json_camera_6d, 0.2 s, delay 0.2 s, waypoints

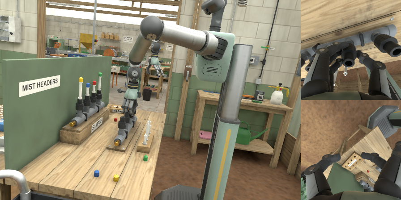R 14 -206 1798, -12 97 22, 69 24 -68, 47, tips 0 -33 129, 23 103 129, 0 31 130, -23 103 129. L -114 74 1267, -11 97 22, 46 -15 88, 31, tips 0 20 144, 23 -15 145, 0 -28 147, -23 -12 144. Base. Camera 483, 12 -97 -22
{"right": {"position": [0.014, -0.206, 1.798], "rotation": [0.714, -0.067, 0.697, 0.689, 0.245, -0.682], "gripper": 0.047, "thumb": [0.000, -0.033, 0.129], "index": [0.023, 0.103, 0.129], "middle": [0.000, 0.031, 0.130], "ring": [-0.023, 0.103, 0.129]}, "left": {"position": [-0.114, 0.074, 1.267], "rotation": [-0.883, -0.194, 0.427, 0.457, -0.152, 0.876], "gripper": 0.031, "thumb": [0.000, 0.020, 0.144], "index": [0.023, -0.015, 0.145], "middle": [0.000, -0.028, 0.147], "ring": [-0.023, -0.012, 0.144]}, "base": [0.000, 0.000, 0.000]}

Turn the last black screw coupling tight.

{"right": {"position": [0.014, -0.206, 1.798], "rotation": [0.714, -0.067, 0.697, 0.689, 0.245, -0.682], "gripper": 0.047, "thumb": [0.000, -0.033, 0.129], "index": [0.023, 0.103, 0.129], "middle": [0.000, 0.031, 0.130], "ring": [-0.023, 0.104, 0.128]}, "left": {"position": [-0.112, 0.074, 1.265], "rotation": [-0.429, -0.246, 0.869, 0.897, -0.003, 0.442], "gripper": 0.015, "thumb": [0.000, -0.003, 0.134], "index": [0.023, -0.009, 0.143], "middle": [0.000, -0.004, 0.140], "ring": [-0.023, -0.009, 0.143]}, "base": [0.000, 0.001, 0.000]}
